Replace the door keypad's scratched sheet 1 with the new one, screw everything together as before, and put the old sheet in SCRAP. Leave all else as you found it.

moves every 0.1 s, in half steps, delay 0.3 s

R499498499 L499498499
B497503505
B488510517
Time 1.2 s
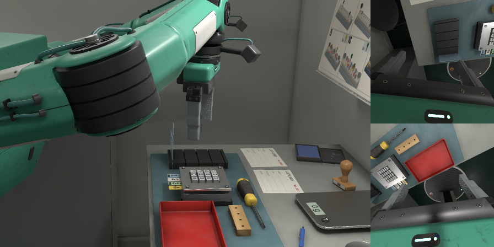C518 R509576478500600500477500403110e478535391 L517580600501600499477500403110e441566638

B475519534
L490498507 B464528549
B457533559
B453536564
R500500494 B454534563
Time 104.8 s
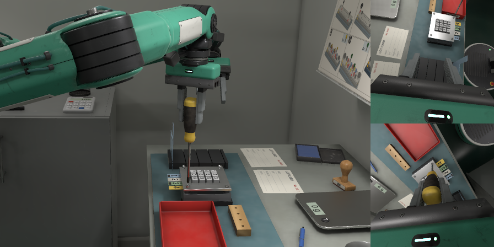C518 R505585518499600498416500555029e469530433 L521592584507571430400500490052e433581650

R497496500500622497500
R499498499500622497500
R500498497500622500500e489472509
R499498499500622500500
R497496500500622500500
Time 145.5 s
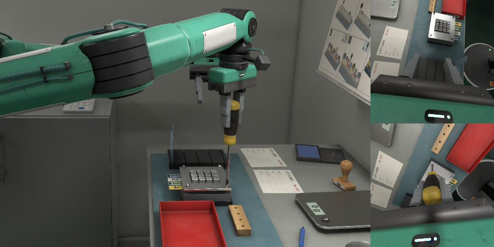C518 R528587520502600498447500415029e474540445 L521592584507571430400500490052e433581650

R499484499500478500500
R497484497501542499500
R497492497501592499500
R497498497500618500500
R499498499499622499500e496486513
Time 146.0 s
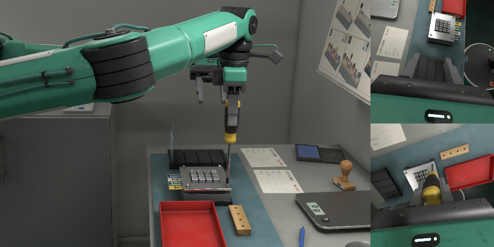C518 R528585520503600500486500401029e474540444 L521592584507571430400500490052e433581650

R497496497499622499500
R496496499500622497500
R497498497501622499500
R497498497501620499500
R497496497500622500500e496486513
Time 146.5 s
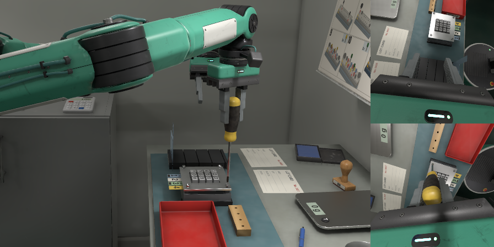C518 R528585520501600497406500467029e473536446 L521592584507571430400500490052e433581650

R497496497499622499500
R496496499499622499500
R496498499501622499500
R499498499501622499500
R499498499500622500500
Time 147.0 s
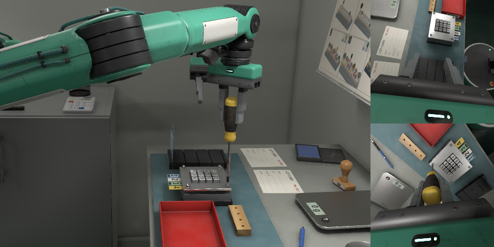C518 R528585520499600497420501560029e472533447 L521592584507571430400500490052e433581650

R499498499499622499500e496484513
R499498499499620499500
R497496497500620500500
R497498497500622500500
R499496499499622499500
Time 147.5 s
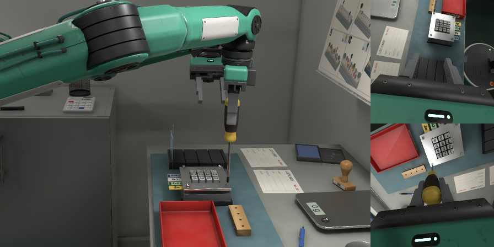C518 R528585521498600500528501596029e470528448 L521592584507571430400500490052e433581650

R497498500499622499500e490478513
R499498499500622497500
R498498496501614499500
R498506496500572500500
R497514497500528500500
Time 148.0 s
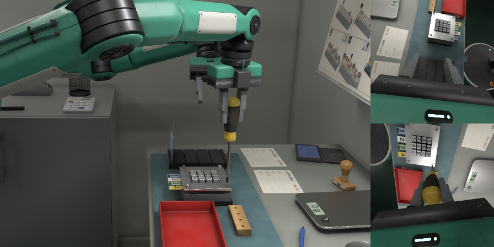C518 R528585521500600502598500518029e468522449 L521592584507571430400500490052e433581650

R499512499500506500500
hold
hold
hold
R497502497500450500500
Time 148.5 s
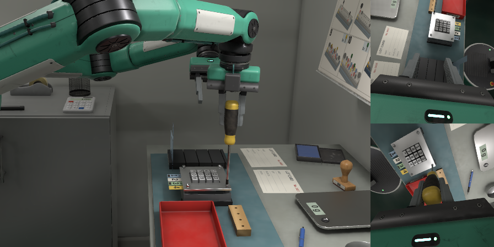C518 R528587521500600502599500485029e467521449 L521592584507571430400500490052e433581650

R497502497500402500500
R497502497501380501500
R498502496501378501500
R497502497501378501500
R497502497500378500500e510524504
R497502497500378500500
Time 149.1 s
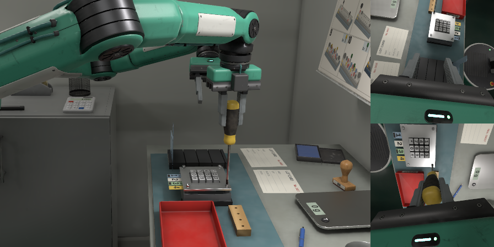C518 R528587521499600502592500538029e469525448 L521592584507571430400500490052e433581650

R498502496501378501500
R500502497501376501500
R500502497501376501500
R498502496501378499500e506514503
R497502497501378499500
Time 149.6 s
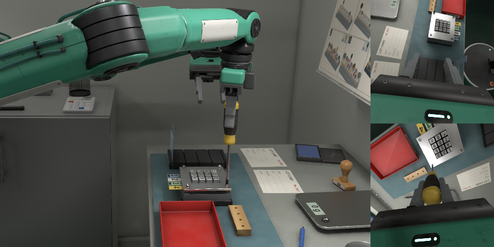C518 R528587520497600499498501600029e472532447 L521592584507571430400500490052e433581650

R500502497500378500500
R500502497501378501500
R500502497501378501500
R500502497501376501500
R499502499501376501500
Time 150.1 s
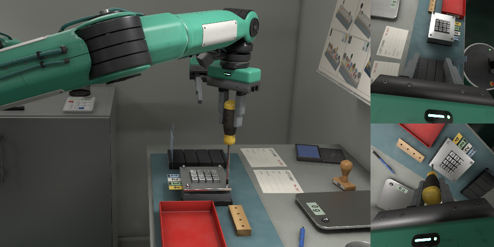C518 R528587520499600497410501544029e473535447 L521592584507571430400500490052e433581650

R499502499501378501500
R499502499503378500500e503512494
R499502499503386500500
R499502499500426500500
R499502499500470500500
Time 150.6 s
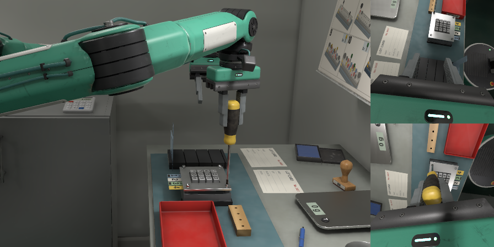C518 R528587520502600497419500441029e474538445 L521592584507571430400500490052e433581650

hold
hold
R499490499 L497498497500500500503
R499478499500498500500
R499470499501490499500 L499498499
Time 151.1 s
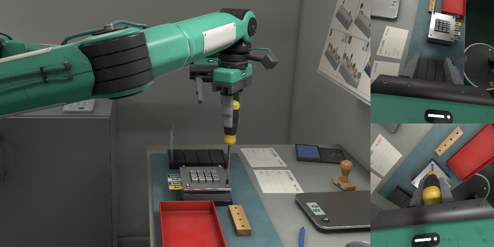C518 R528587520502600498452500412029e474539445 L521592584507571430400500490052e433581650

R497470500504478498500 L498494496
R500468503513466498500 L502488483
R504466510521458498500 L509480464
R508476518535460495500 L516466440
R508488527547466495500 L521456423
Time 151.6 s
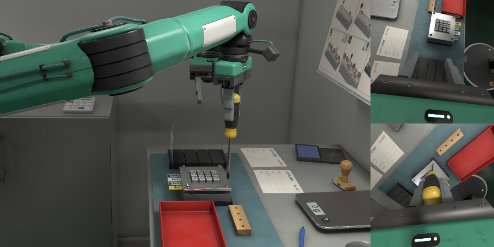C518 R528582521503600501462502408029e473537444 L521592584507571430401500490055e433581649

R511494529554472496500 L523448412e554468446
R509494531555474497500 L526448409
R508494530554476496500 L526448409501500499500
R506494525548480496500 L523456409
R505494518537484496500 L516480416
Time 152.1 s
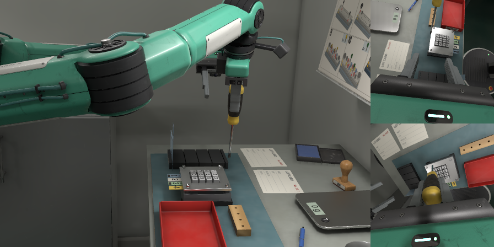C518 R531577526502594533491533406029e474545436 L526583569507571430400500490055e442577641

R502494513524488498500 L512508426
R497496509513494498500 L509530442e520508464
L503538453
L499536463
L499528469
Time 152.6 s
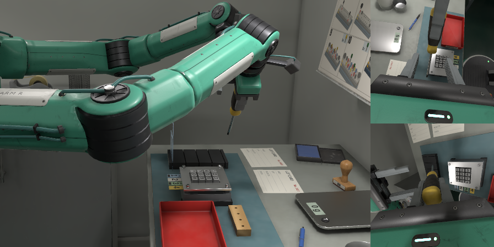C518 R533576532496575566507566425029e475559429 L532577545507571430400500491055e453572625

R499498499 L500514483
hold
hold
hold
hold
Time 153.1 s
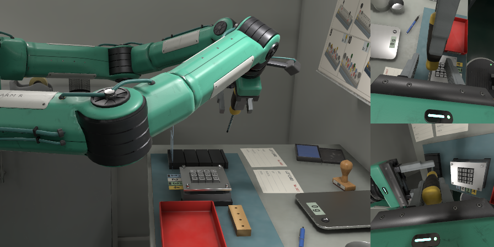C518 R533576532496574567508567426029e474559429 L533585537507571430400500490055e454575622

hold
R496498502 L499498501
L497498503
hold
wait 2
L499498499500500500460
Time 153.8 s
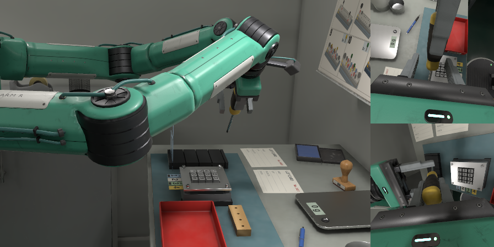C518 R533576533496574567508567426029e475559429 L533585538507571430400500490055e454575622

L499498499500500500460
L496498499500500500460
hold
L497498500
L499498499500500500465
R497498500
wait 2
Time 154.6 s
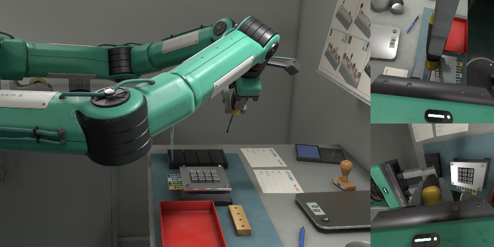C518 R533576533496574567507567426029e475559429 L533585537507571430400500490026e454576622

hold
R497498500500500500526
hold
hold
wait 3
R498490493
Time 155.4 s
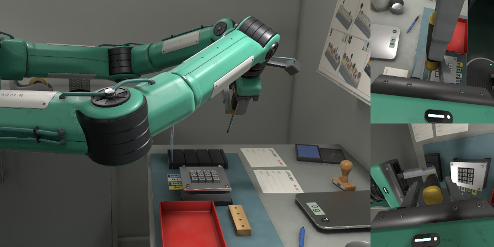C518 R533576533496575567507567426055e475559429 L533585537507571430400500490026e454576622

R498476482
R501456462
R501436443
R492438442510510504500 L500506500506500500500
R473464455529526511500e473522416 L504522501514500500500
R460494473544540520500 L510546501528500502500
R454514487553548528500 L514572502541500503500
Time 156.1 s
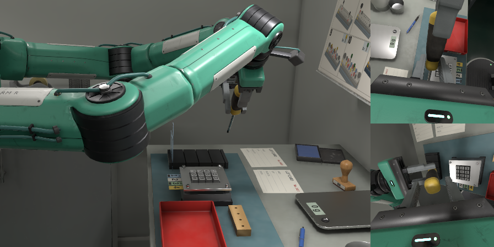C518 R533568526496574567507567426055e473556426 L533585537507571430400500490026e454576622

R452522498556548534500 L518590504551500504500e527476440
R453522503556544540500 L521600507558500506500e531472424
R455522504558538544500e455570443 L521598507562500504500
R459524502556534548500e458562454 L523600508562498504500
R460518504556532551500e461542460 L519588507551498502500
